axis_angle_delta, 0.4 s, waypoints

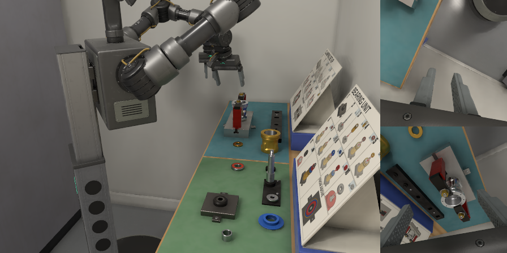R 499 -49 247, 30 13 -95, -59 81 -8, 100. L 566 280 202, 0 0 -100, -92 38 0, 26. Base. Camera -177 -1248 608, 35 86 -37, 92 -39 -4

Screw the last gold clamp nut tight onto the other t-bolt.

right position: -3.1 -1.3 2.2; rotation: 0.25 -0.83 0.50 10.0; gripper: 11.0
left position: 0.0 0.1 0.0
base: 0.0 0.0 0.0
